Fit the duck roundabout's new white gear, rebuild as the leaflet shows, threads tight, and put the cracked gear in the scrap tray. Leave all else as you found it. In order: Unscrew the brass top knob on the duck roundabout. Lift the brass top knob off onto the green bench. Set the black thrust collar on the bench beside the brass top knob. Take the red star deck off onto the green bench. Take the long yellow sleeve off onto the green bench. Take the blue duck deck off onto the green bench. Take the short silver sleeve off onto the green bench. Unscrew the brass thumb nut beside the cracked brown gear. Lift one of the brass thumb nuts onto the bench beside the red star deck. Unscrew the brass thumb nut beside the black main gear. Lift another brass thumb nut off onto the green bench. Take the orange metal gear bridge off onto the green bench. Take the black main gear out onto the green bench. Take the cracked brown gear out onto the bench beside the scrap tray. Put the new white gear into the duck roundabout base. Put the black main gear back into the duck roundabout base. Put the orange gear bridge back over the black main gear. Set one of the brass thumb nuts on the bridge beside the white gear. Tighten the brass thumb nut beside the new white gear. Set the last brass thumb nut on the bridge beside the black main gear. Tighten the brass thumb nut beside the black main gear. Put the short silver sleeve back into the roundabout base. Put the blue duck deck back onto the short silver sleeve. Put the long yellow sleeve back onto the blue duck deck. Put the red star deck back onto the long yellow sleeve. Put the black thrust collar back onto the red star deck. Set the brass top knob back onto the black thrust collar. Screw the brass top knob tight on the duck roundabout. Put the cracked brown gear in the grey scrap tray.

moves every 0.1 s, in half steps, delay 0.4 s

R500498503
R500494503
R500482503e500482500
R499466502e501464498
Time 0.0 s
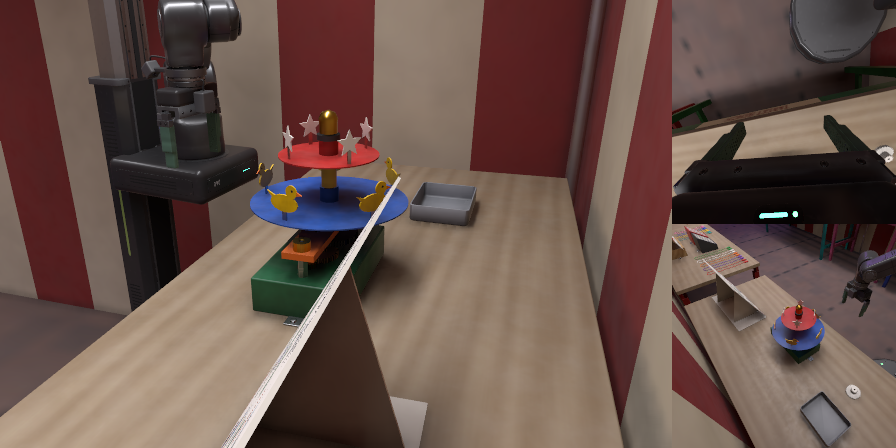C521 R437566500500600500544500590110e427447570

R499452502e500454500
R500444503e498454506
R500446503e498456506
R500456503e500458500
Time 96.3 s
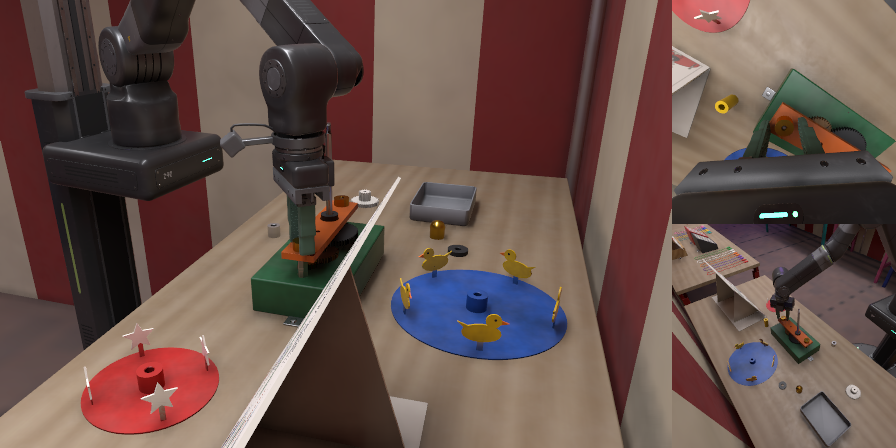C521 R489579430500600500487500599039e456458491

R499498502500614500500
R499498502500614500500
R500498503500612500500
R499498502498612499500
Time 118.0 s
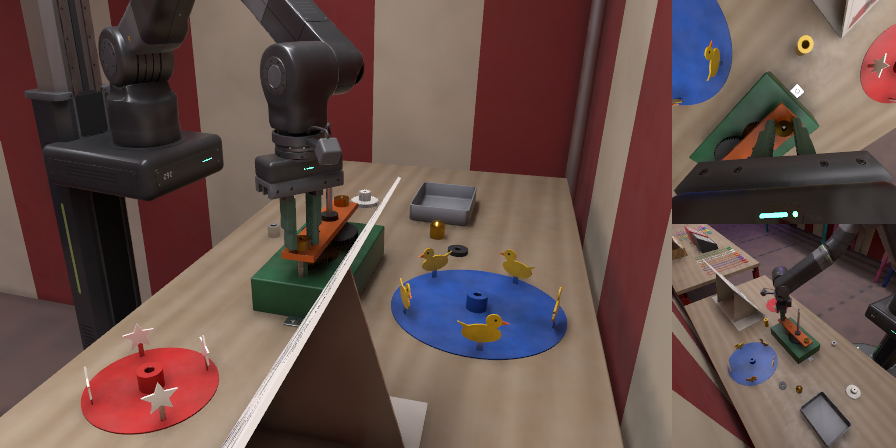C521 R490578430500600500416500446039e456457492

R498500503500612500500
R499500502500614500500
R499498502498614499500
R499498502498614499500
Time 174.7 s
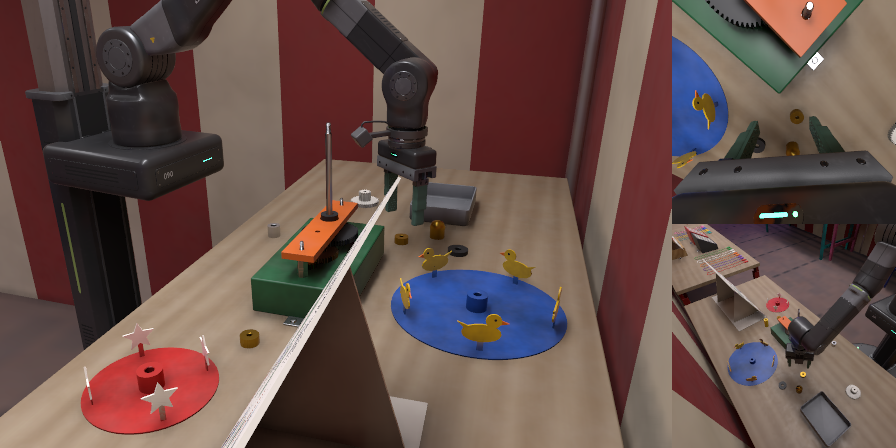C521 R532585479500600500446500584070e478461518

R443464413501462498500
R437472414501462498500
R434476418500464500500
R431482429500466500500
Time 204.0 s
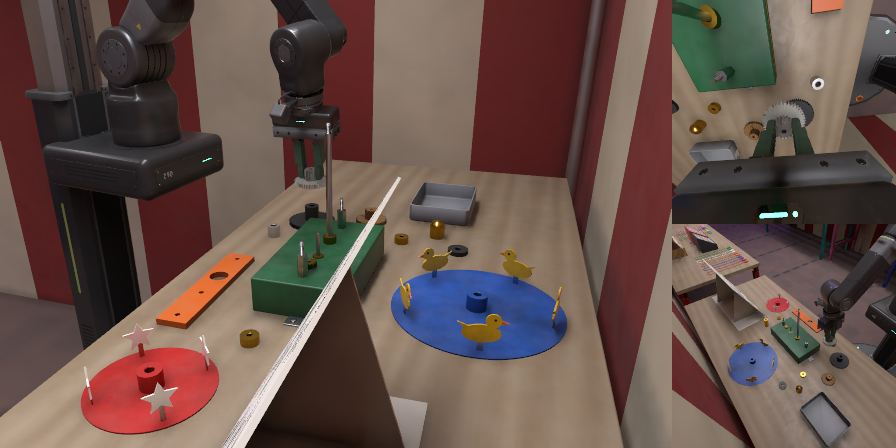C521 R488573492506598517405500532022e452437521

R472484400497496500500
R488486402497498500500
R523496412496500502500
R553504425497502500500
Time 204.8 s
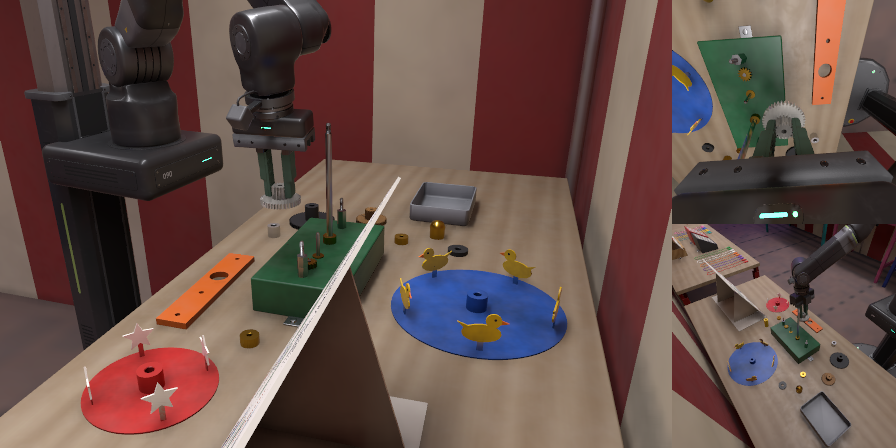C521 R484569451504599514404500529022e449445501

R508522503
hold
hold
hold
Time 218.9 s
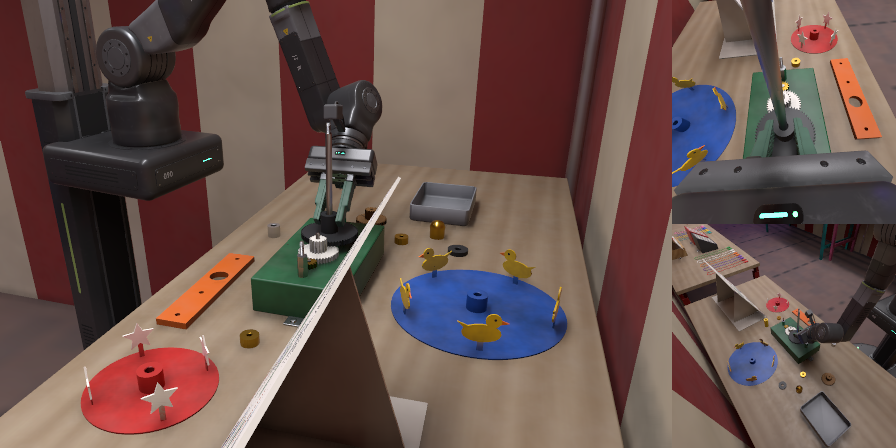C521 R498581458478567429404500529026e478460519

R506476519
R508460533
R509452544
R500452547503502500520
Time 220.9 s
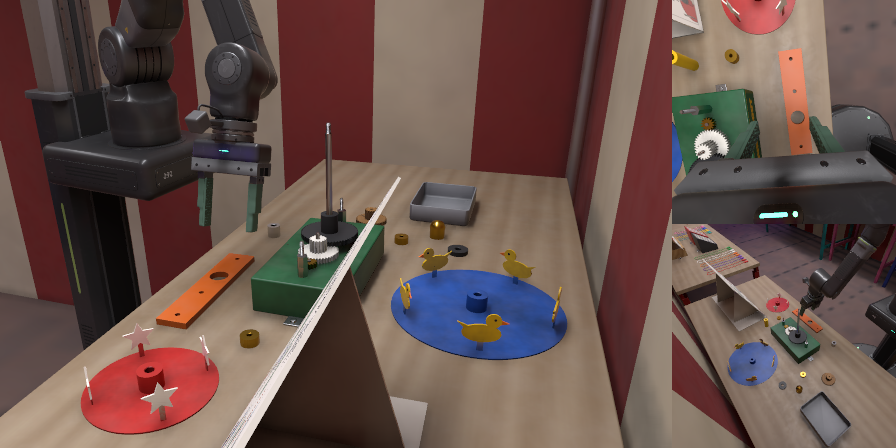C521 R457583446493598480406500533070e445446496

R492518497
R497504500
hold
hold
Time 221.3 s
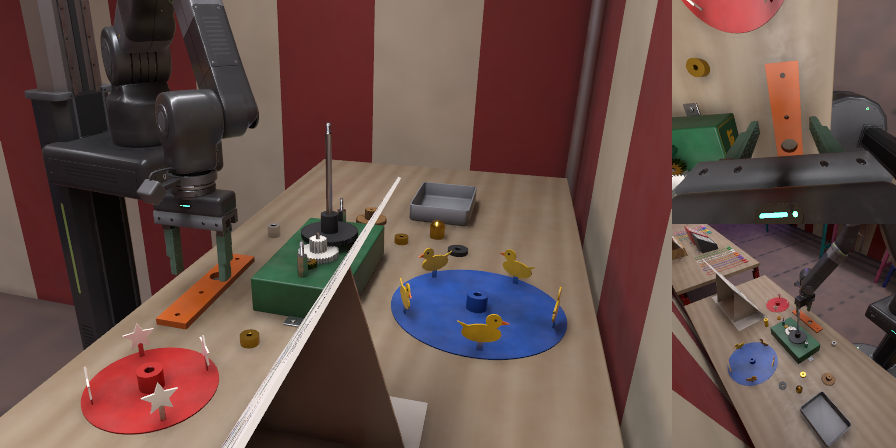C521 R450597438500600499405500530070e442457482

hold
hold
hold
hold
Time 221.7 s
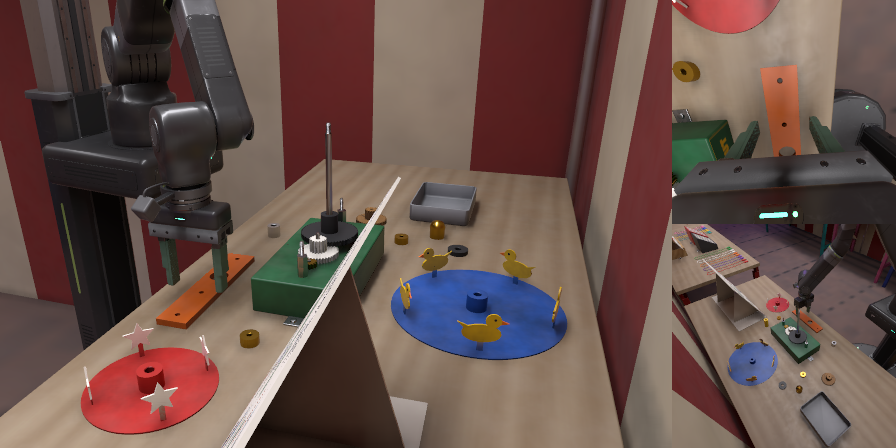C521 R449598437500600500405500530070e442458481

R499508504
R501520506500498500500
R501526506
R500524503
R499514502
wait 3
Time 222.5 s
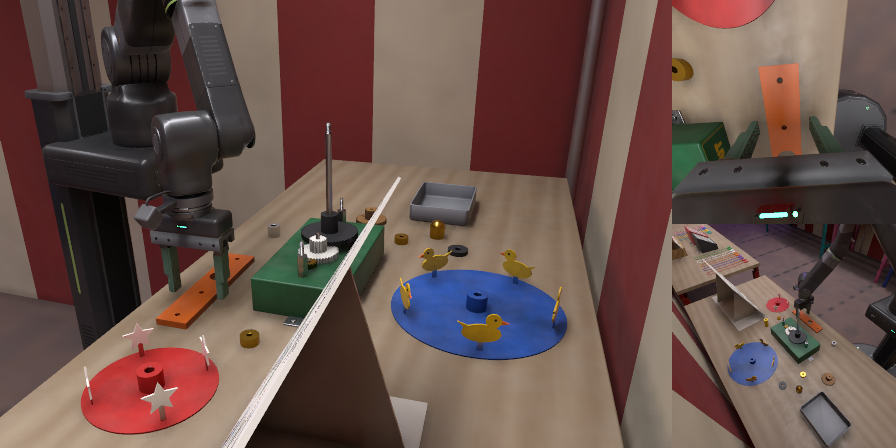C521 R449603438500600500404500529070e444461479

R500498503500500500460
R500498503500500500460
R499498502500500500460
R499498502500500500460
R499498502498500499490
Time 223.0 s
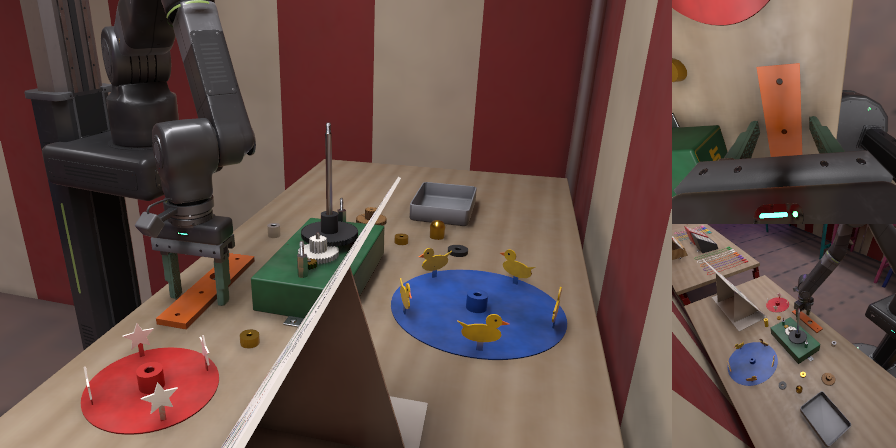C521 R449604438500600500404500529070e444462478

R499498502500500500490
R499496502500500500490
R500490503
R500476503
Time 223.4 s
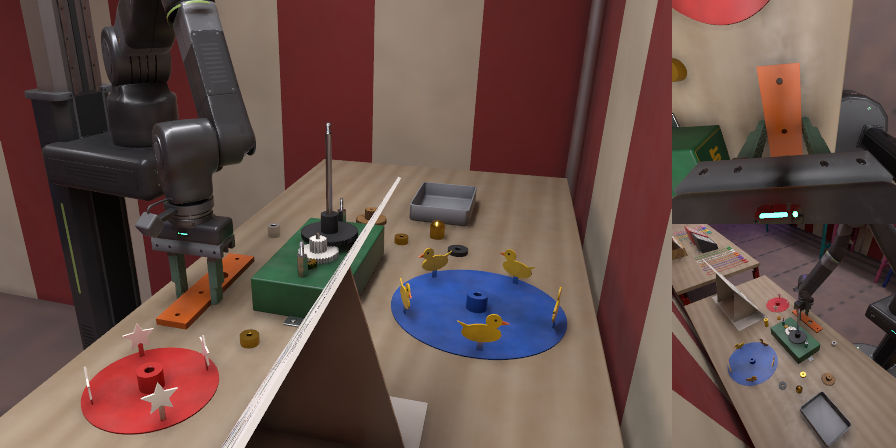C521 R449604438500600500404500529048e444462478

R502458504
R513436502500498500500
R534418501503494500500
R550408500503490500500
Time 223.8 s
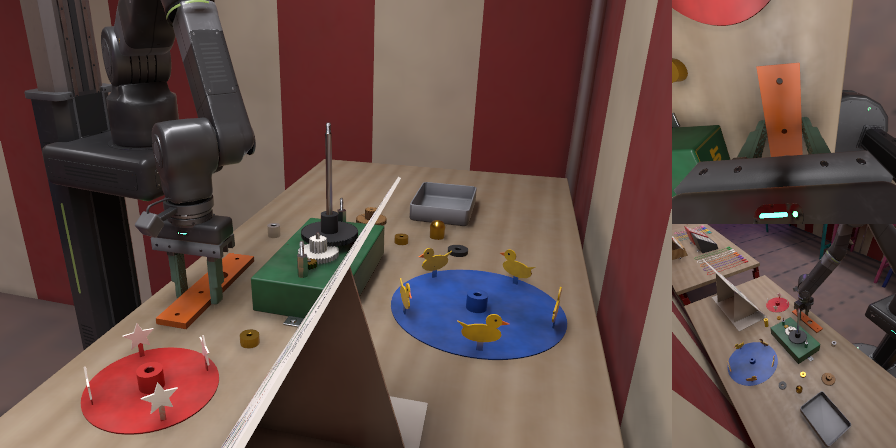C521 R449603438500600500404500529048e443460479

R557408500503488500500
R559406501504486498500
R559406501504486498500
R557406500504490498500
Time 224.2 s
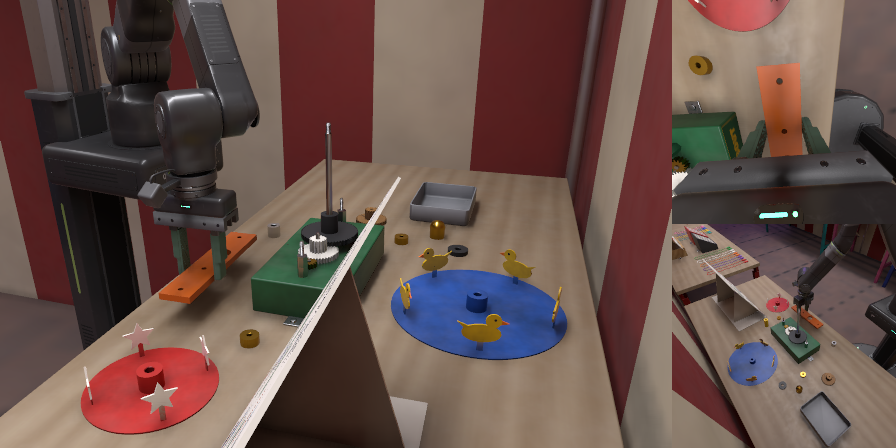C521 R454589438500600501404500526048e442451488

R556406504506494499500
R553402509506500499500
R547400517507508498500
R542402524507516498500
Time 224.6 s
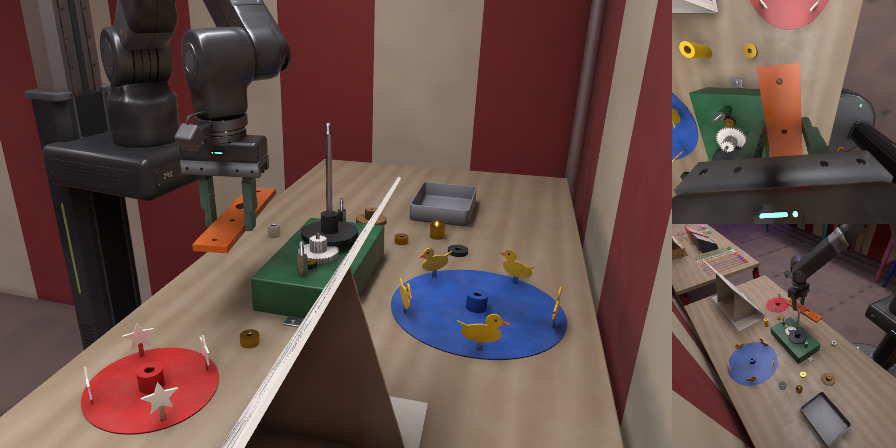C521 R467569437501600503401500517048e442444497

R540408527506522499500
R548428526500520500500
R562454521490512503500
R562484516486504505500
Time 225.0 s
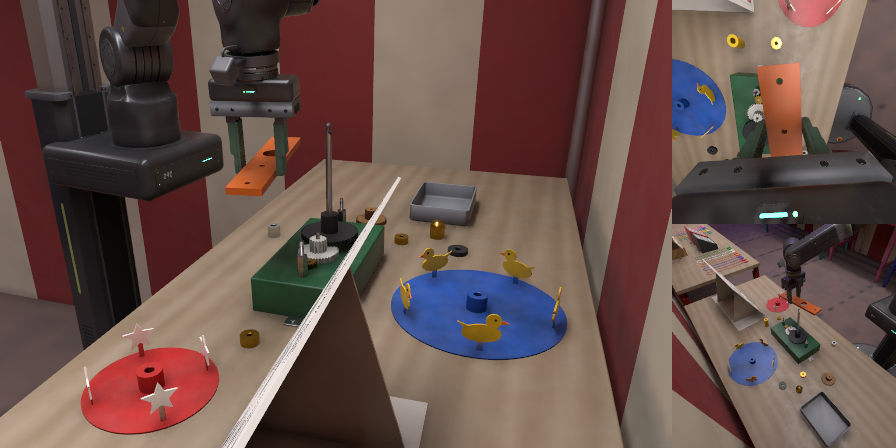C521 R478549440502600507402500519048e440438505

R546508512490502503500
R524516508494500501500
R508508503
hold
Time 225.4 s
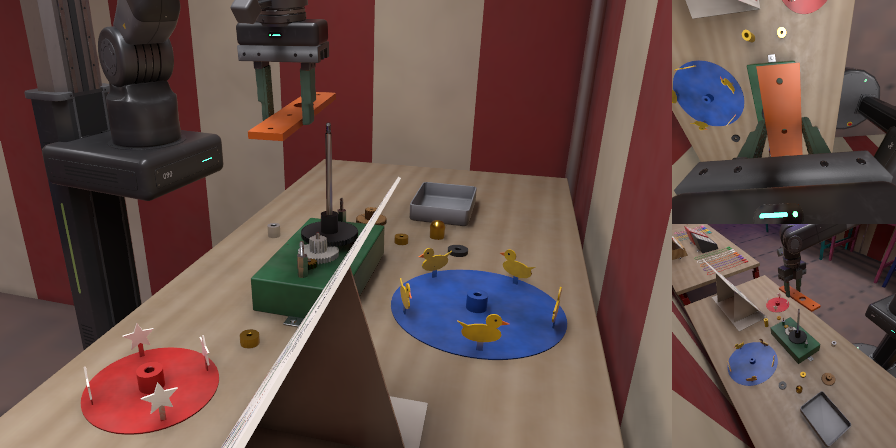C521 R489536444501600504405500531048e443436511

hold
R499516502
R499538502
R499560502
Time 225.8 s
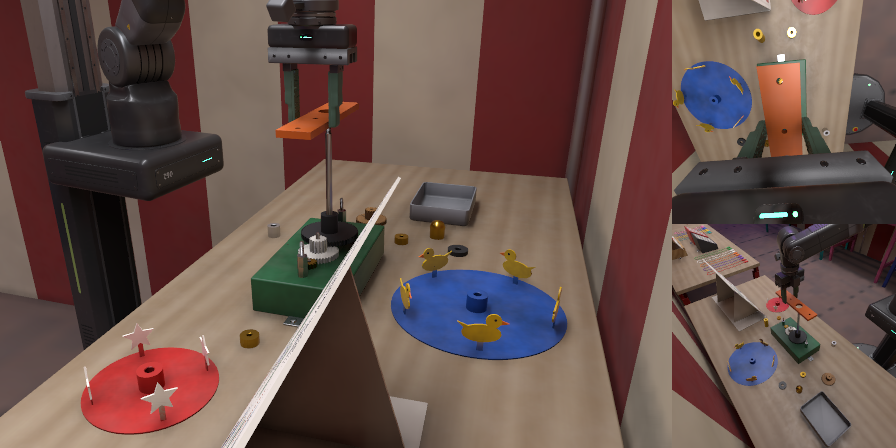C521 R494539445500600500405500531048e445437511

R498574503
R498584503
R500586503
R500582503
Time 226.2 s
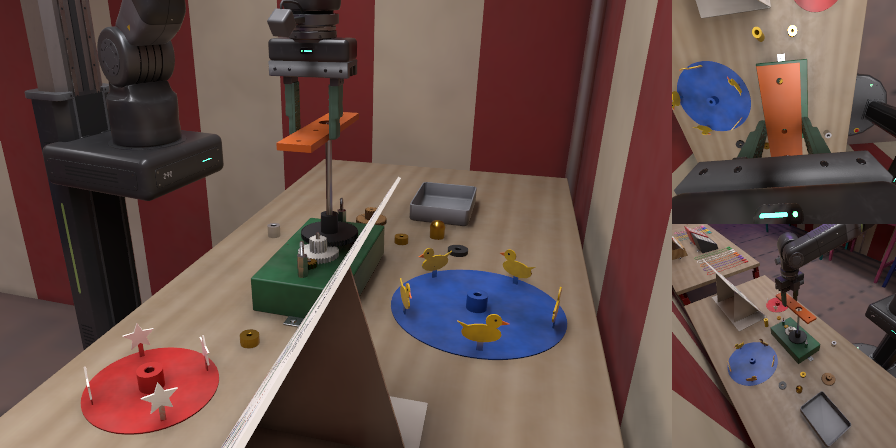C521 R494547445500600500405500531048e448439509

R498574503
R498556503
R499538502
R499518502
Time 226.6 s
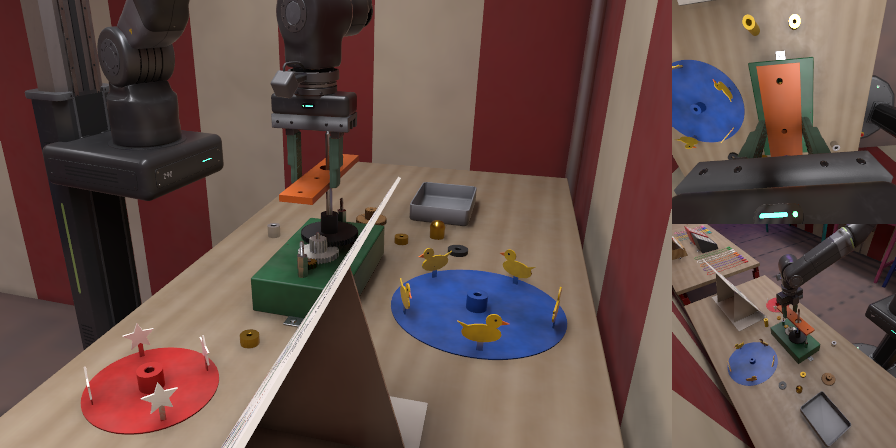C521 R494565445500600500405500531048e454447503

hold
hold
hold
R500498503
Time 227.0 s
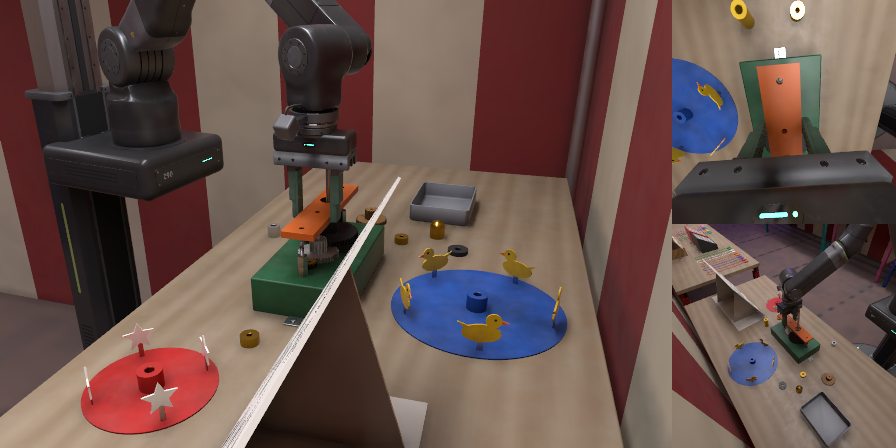C521 R494575445500600500405500531048e457451500

R500502503
R500508503
R499514502
R498518503
R498518503
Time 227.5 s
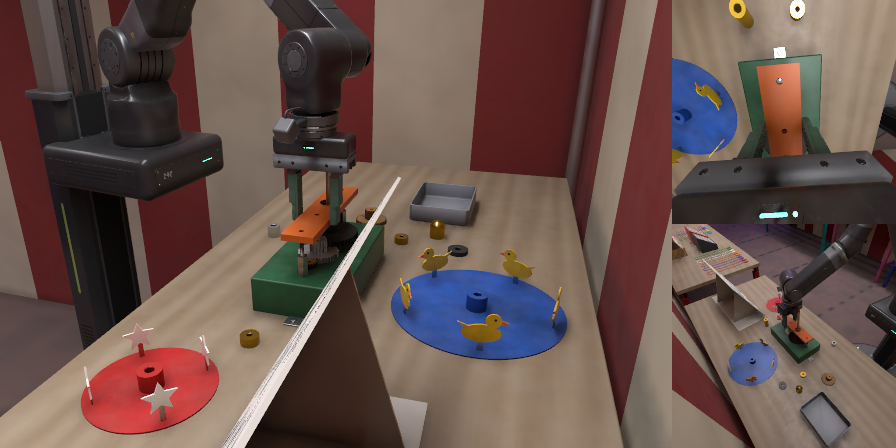C521 R494576445500600500405500531048e457452500

R499516502
R499514502
R499508502
hold
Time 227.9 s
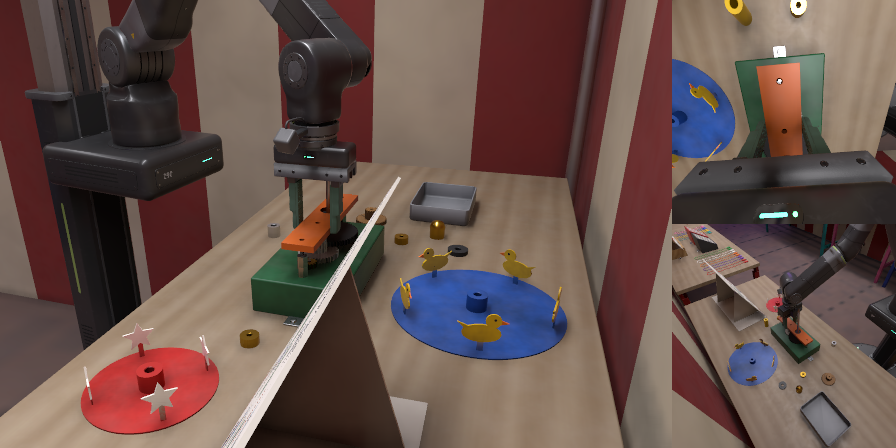C521 R494580445500600500405500531048e459454499

hold
R499500502500500500522
hold
hold
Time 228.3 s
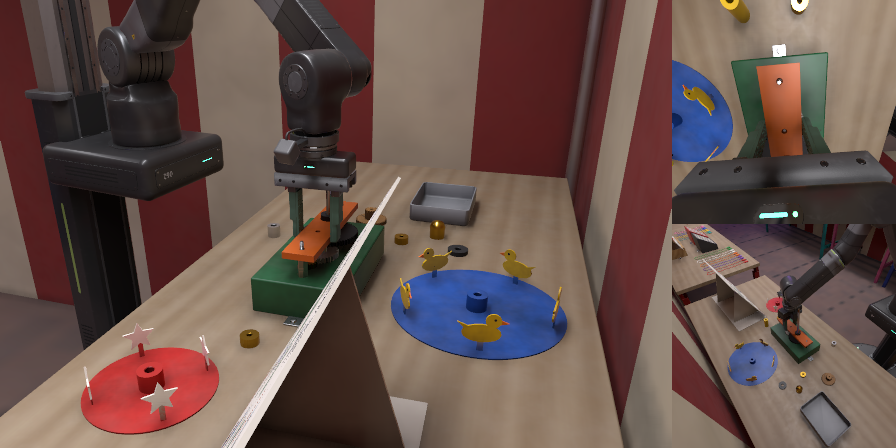C521 R494582445500600500405500531048e460455498

hold
hold
hold
R499494504
R499474502
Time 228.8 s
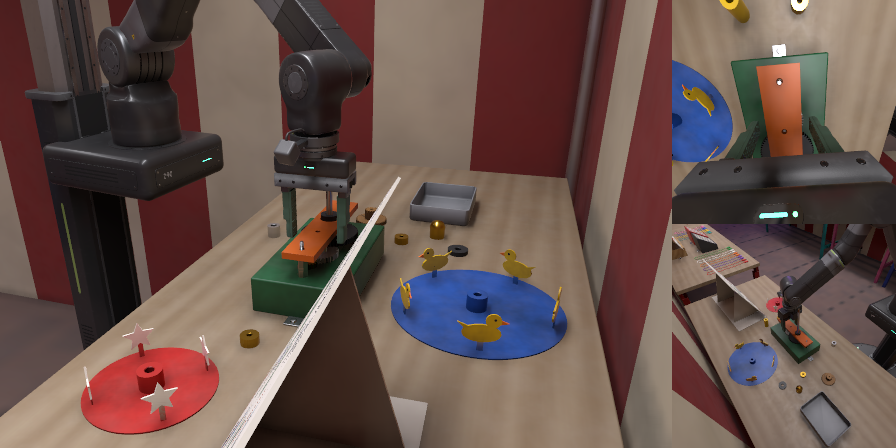C521 R494582445500600500405500531070e460455498

R497452498
R494446481501498498500
R491456461504498498472
R483478435507494498500
R473496415506490499500
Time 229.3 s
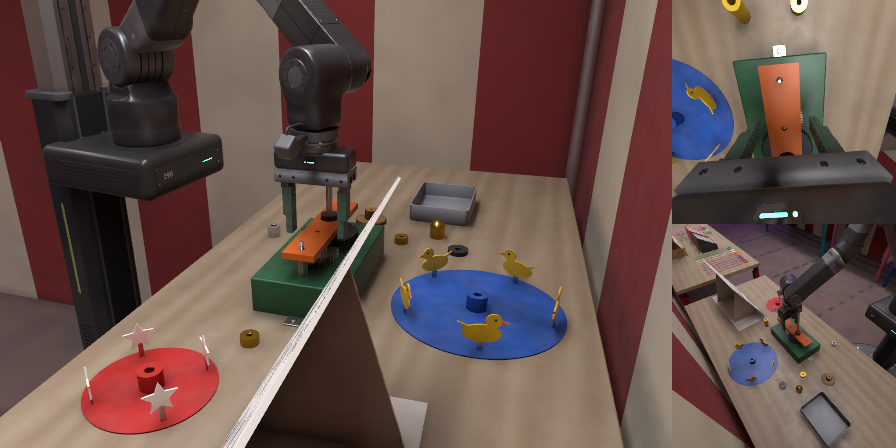C521 R494577445500600500405500531070e458453499

R457516411497482500500
R443528416489474502500
R438546426486468502500
R442562437492466501500
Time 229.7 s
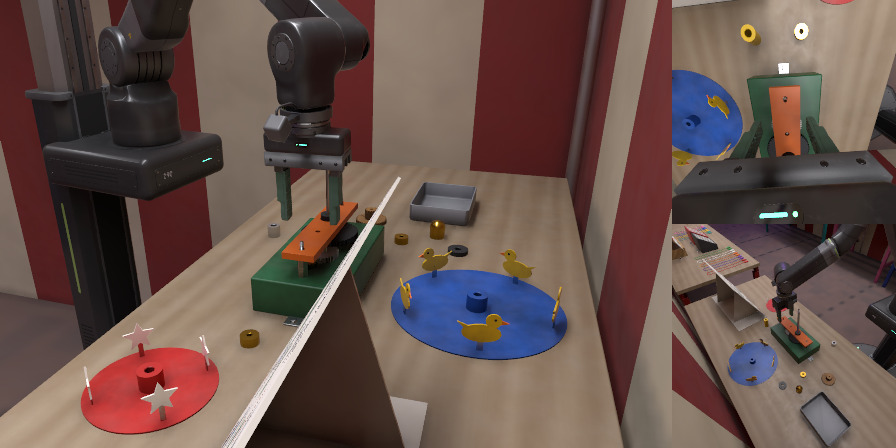C521 R491572432501600504404500526042e454455493

R451576449497468500500
R460580460503470500500
R473568475503478500500
R484548485502486501500
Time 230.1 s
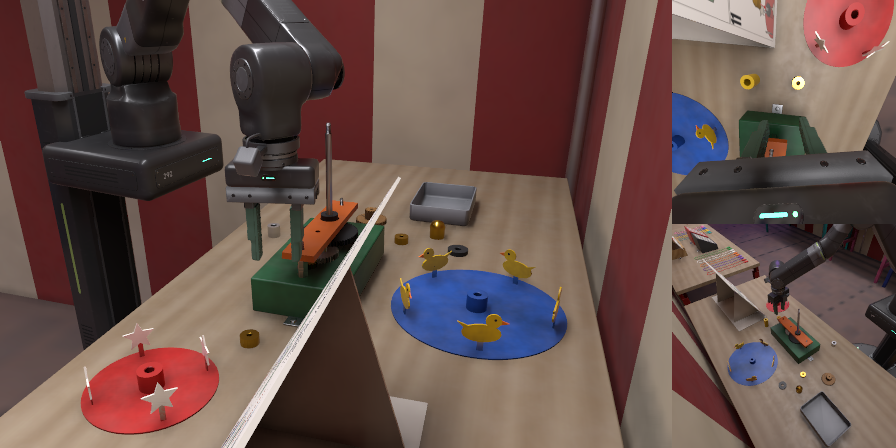C521 R479582415500600498400500505042e451463482

R492524497500494500500
R497506500
hold
hold
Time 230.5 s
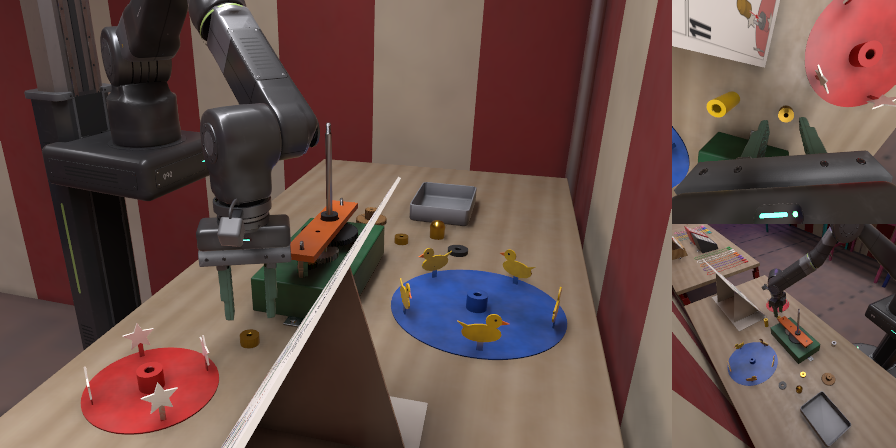C521 R473596409500600500401500488042e450474473

R500510503
R499522504
R499528504
R499524502
R499514502
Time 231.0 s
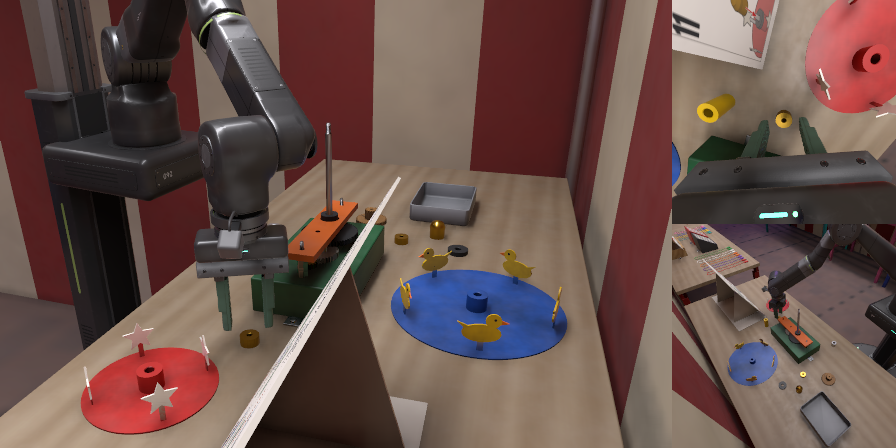C521 R472598409500600500401500487042e450476473

hold
hold
hold
hold
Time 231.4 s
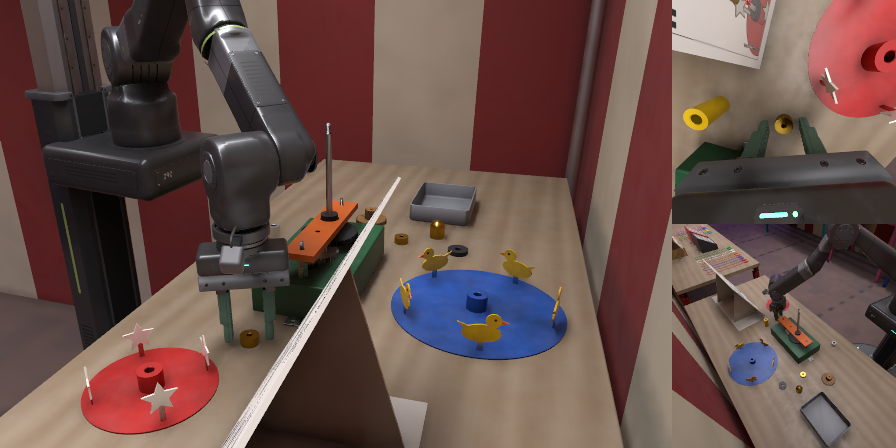C521 R472603409500600500401500487042e451479471

R500498503500500500460
R500498503500500500460
R499498502500500500460
R499498502500500500467
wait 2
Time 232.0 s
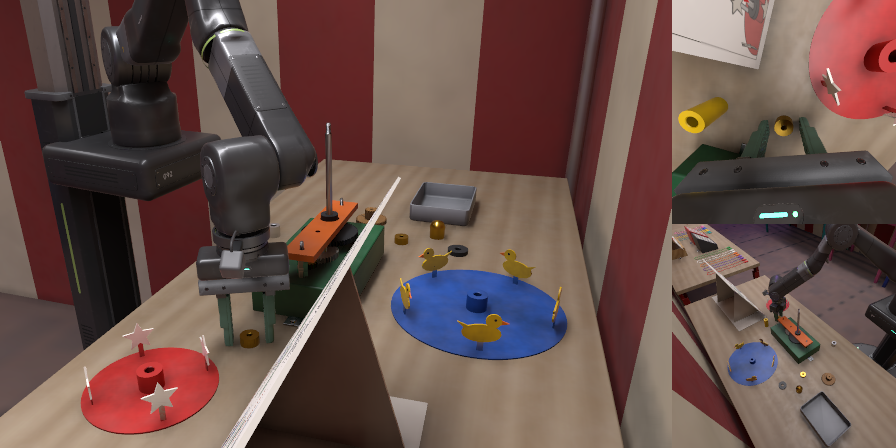C521 R472604409500600500401500487034e451479471

R499494502
R499488502
R500476503
R500460503
R507440508496492499500
R515418516493480500500
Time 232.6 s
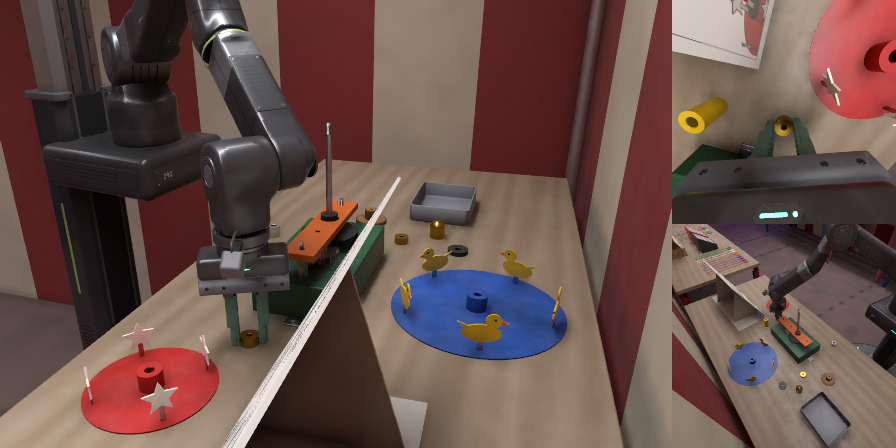C521 R472603409500600500401500487025e451479471

R526408529493470500500
R534406538494466498500
R541414548498466499500
R549426561502466501500
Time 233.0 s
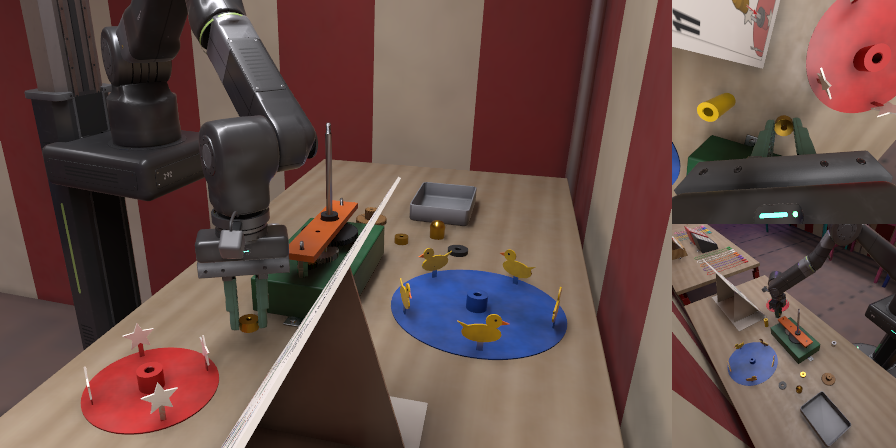C521 R473594410501600498401500483025e450470476

R548448566505472504500
R540474564508478503500
R527504550506486502500
R515524531504494501500
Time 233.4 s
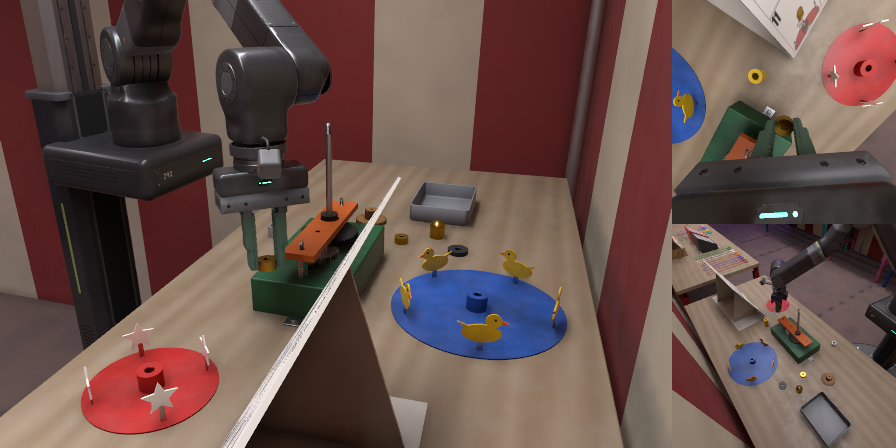C521 R481575418502600496408500460025e450457488

R505526514502498501500
R501514506
hold
hold
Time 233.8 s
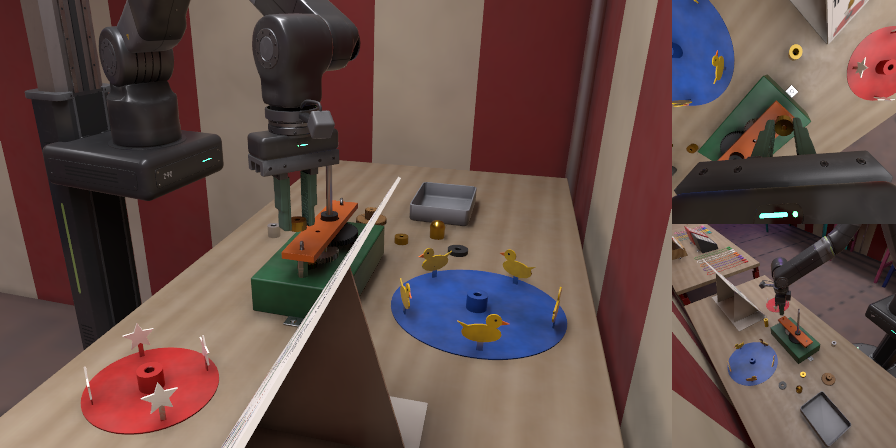C521 R489572430500600499415500447025e454455493

hold
R499500502
R499502502
R499508502
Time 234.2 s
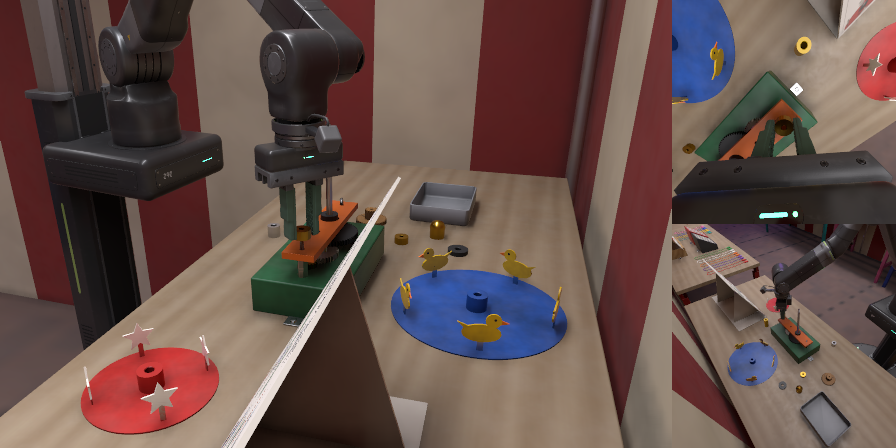C521 R489575431500600500415500447025e455456492

R499512502
R499514502
R499512502
R499508502
hold
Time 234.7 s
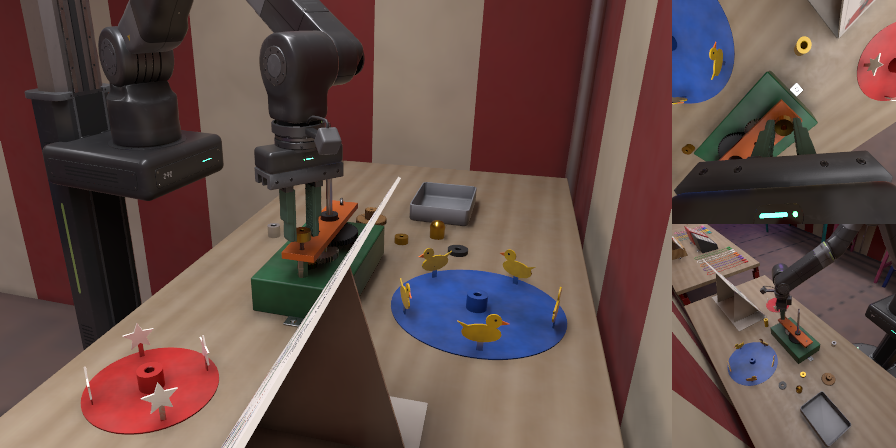C521 R489576431500600500415500447025e455457492

hold
R499500502500546500500
R499500502500592500500
R499502502500612500500
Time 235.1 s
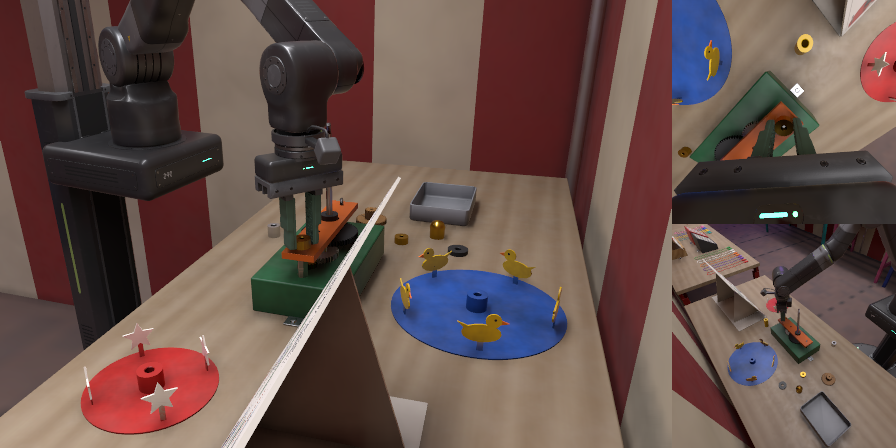C521 R489578431500600500415500447025e456458491

R499502502500614500500
R499502502500616500500
R499500502500616500500
R499500502500614500500
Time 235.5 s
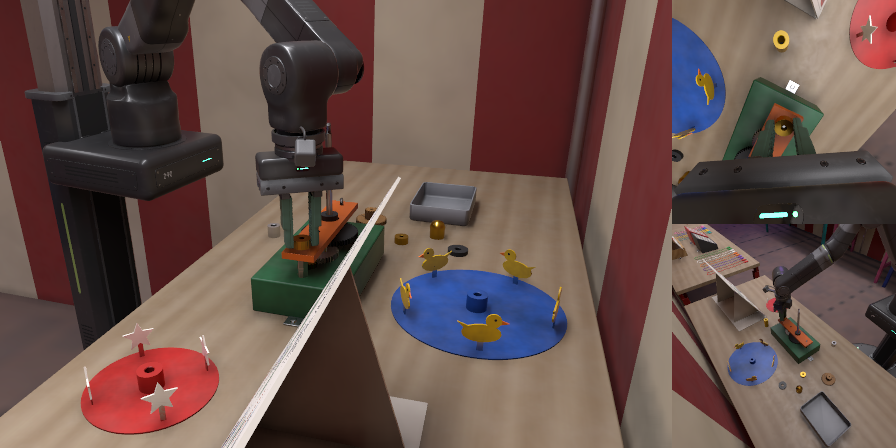C521 R489578431500600500400500497025e456458491

R499502502500614500500
R499502502500614500500
R499502502500614500500
R499502502500614500500
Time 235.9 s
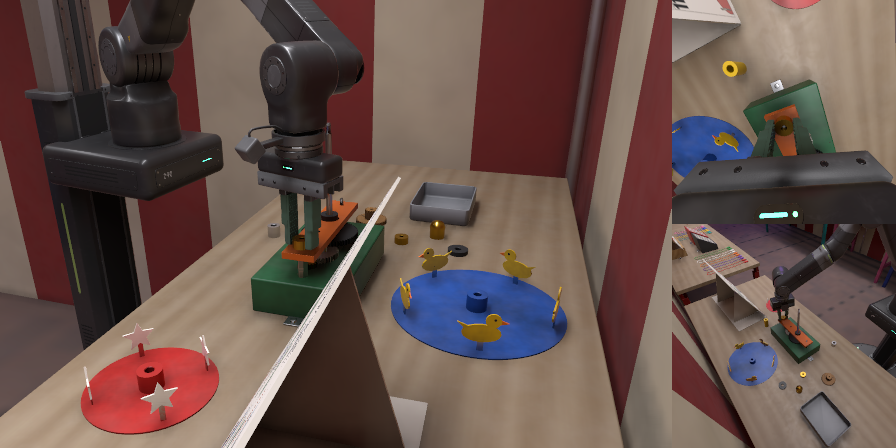C521 R489578431500600500431500572025e456458491

R499500502500614500500
R498500503500614500500
R498502503500614500500
R498502503500614500500
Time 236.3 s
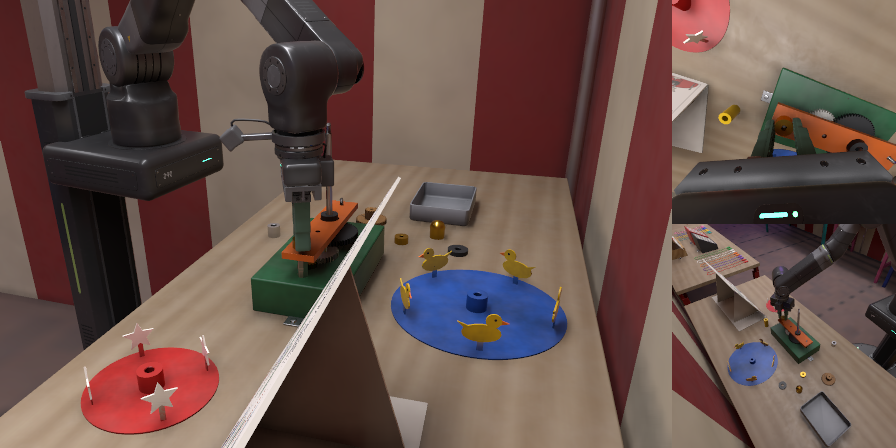C521 R489578430500600500508500600025e456458491

R498502503500614500500
R498502503500612500500
R498500503500614500500
R498502503500614500500
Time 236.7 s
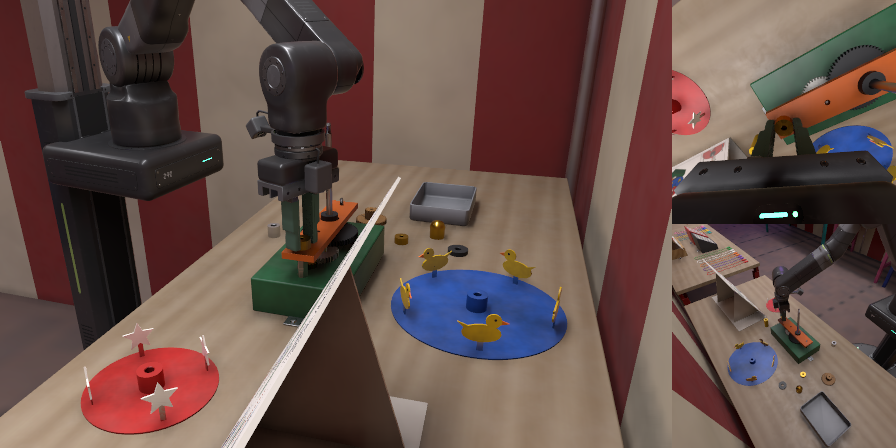C521 R489578430500600500579500561025e456458491

R498502503500614500500
R500502503500614500500
R500502503500614500500
R500502503500614500500
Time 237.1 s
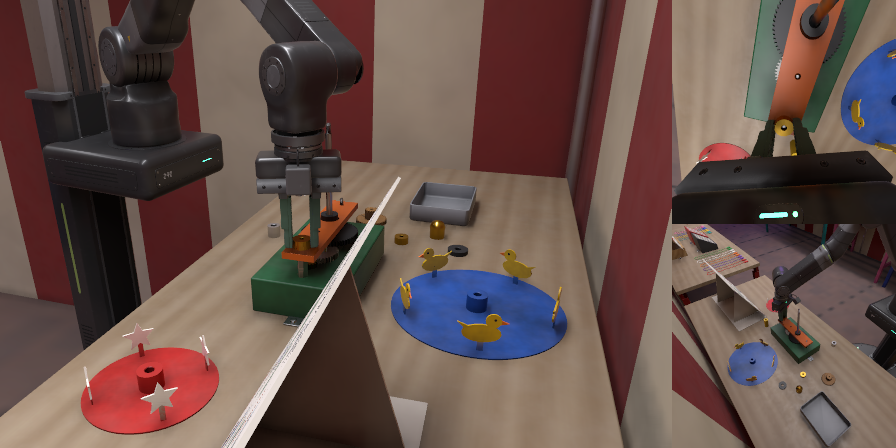C521 R489578430500600500598500482025e456458491

R500500503500614500500
R500500503500614500500
R500502503500612500500
R500502503500612500500
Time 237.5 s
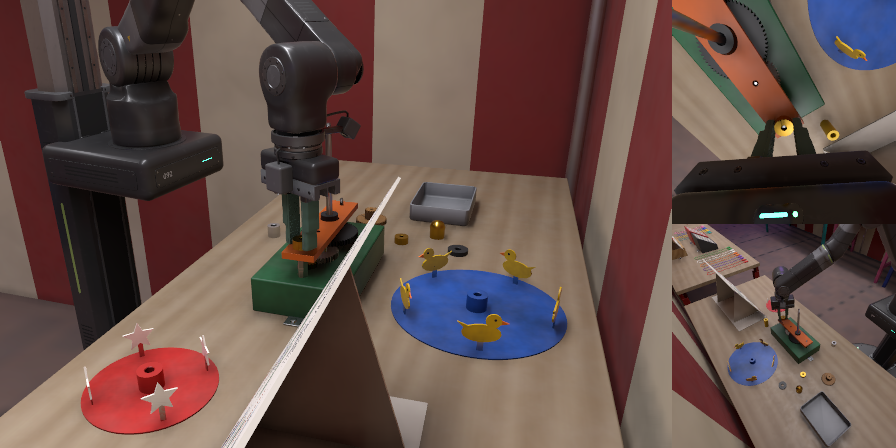C521 R489579430500600500553500415025e456458491

R500502503500606500500
R499502502500568500500
R499500502500526500500
hold
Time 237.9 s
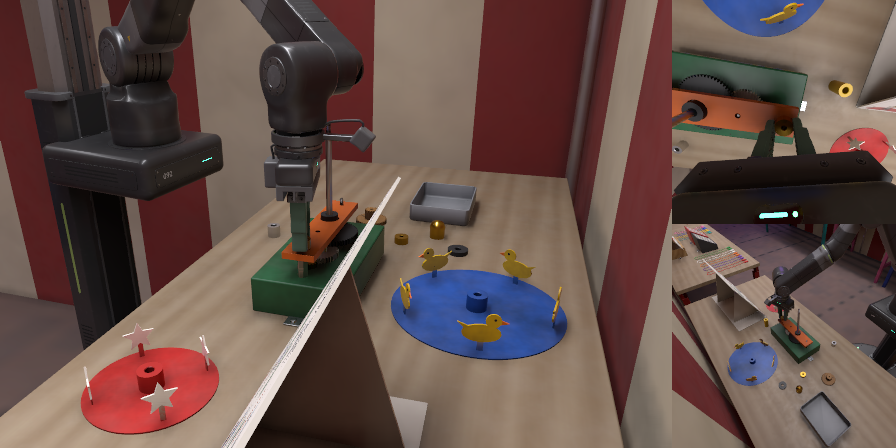C521 R489579431500600500473500404025e456458491

hold
R500502503500498500514
hold
hold
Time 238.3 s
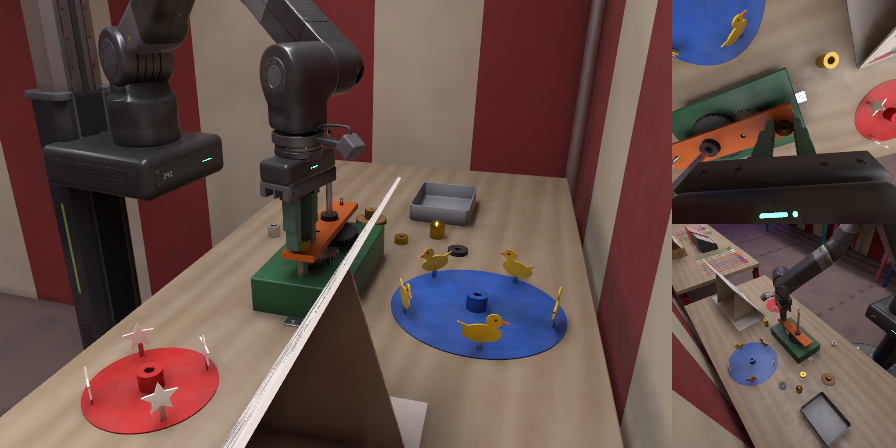C521 R489579431500600500445500416025e456458491

hold
R499498502
hold
R499496502498492499500
R499498502500454500500
R499498502500412500500
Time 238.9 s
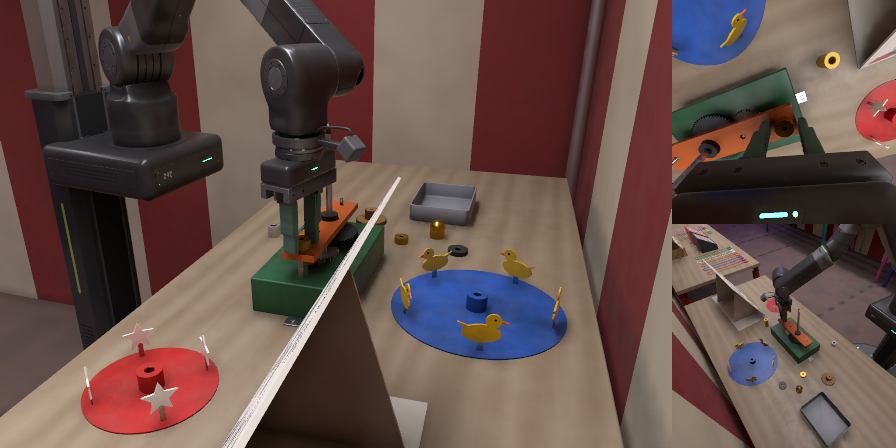C521 R489579431500600500445500416039e456458491

R499498502500392500500
R500498503500388500500
R500498503500386500500
R500498503500386500500
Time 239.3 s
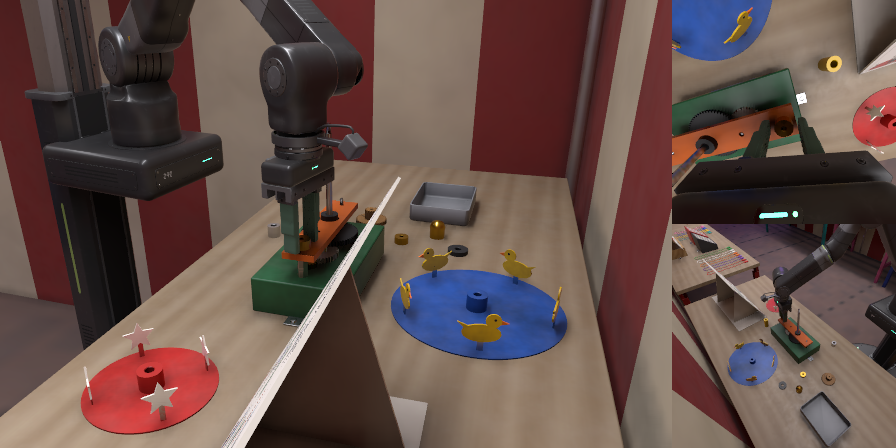C521 R489579430500600500466500406039e456458491

R499498502500386500500
R499498502500386500500
R499498502500386500500
R499498502500386500500
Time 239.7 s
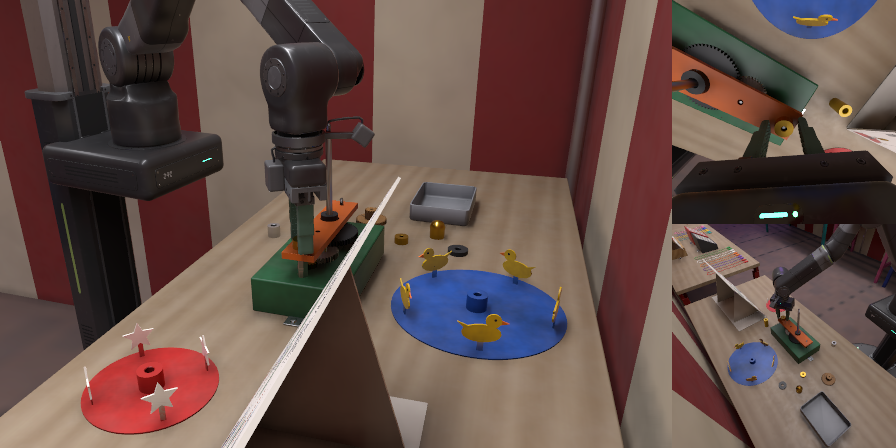C521 R489579430500600500546500411039e456458491

R499498502500386500500
R499498502500386500500
R499498504500386500500
R499498504500388500500
